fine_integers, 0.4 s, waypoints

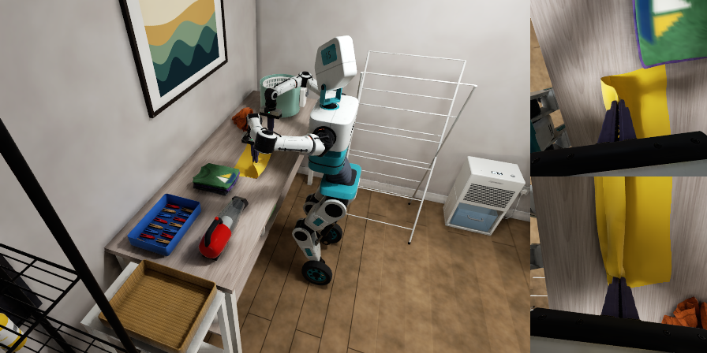R 439 -135 76, 0 0 -100, 99 -11 0, 2. L 408 195 88, 0 -5 -100, 100 2 0, 3. Base. Camera -154 1512 1111, 28 -73 -62, -93 -36 0
43868,-13544,7553,-23421,-20928,-42,243,40814,19541,8782,21707,22250,-516,301,0,0,0

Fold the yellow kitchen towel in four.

46579,-13328,6323,-25060,-18947,-115,309,44079,19822,7355,20052,23862,-292,588,-15,0,1
